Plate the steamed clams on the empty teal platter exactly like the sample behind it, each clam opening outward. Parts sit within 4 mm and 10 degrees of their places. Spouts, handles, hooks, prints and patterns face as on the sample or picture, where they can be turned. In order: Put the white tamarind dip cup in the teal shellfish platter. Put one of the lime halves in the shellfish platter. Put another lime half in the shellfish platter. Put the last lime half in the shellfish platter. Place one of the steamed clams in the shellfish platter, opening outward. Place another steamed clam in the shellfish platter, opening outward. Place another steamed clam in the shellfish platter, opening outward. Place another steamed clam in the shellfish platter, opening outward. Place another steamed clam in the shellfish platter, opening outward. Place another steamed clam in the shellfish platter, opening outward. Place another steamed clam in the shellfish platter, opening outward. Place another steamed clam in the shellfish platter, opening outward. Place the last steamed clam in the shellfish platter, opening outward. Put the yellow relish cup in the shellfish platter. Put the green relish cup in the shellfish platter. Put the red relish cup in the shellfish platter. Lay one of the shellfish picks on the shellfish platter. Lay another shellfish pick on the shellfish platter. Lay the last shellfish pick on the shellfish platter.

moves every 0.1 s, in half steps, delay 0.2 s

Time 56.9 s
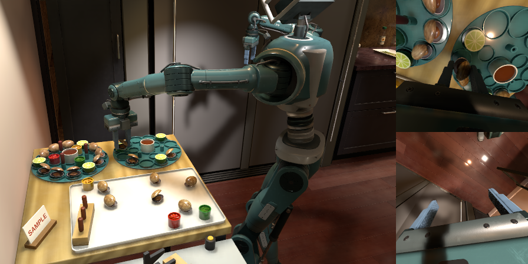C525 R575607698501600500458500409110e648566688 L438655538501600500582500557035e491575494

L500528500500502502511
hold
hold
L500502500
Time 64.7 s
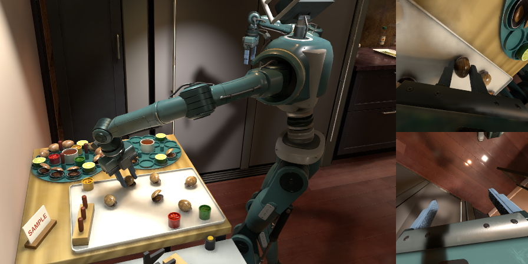C525 R575607698501600500458500409110e647567688 L452662493526594522568466565042e505580467

L500500500500500502506
L500498498494500509500
L502496498486502517500
L502494498481502522500
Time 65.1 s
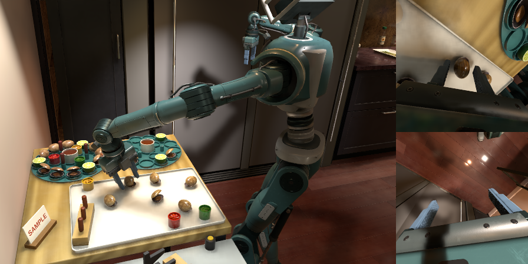C525 R575607698501600500458500409110e647567688 L452662493524595521569468565051e505580467

L502494498478502526500
L502494500478502526500
L502494500481502522500
L500496500489502514500
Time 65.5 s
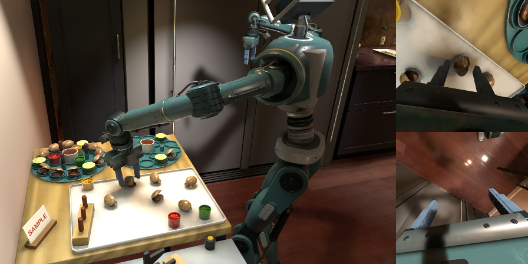C525 R575607698501600500458500409110e647567688 L452661493508599507573489567051e510577461

hold
hold
L500508500
L498514502500498500500
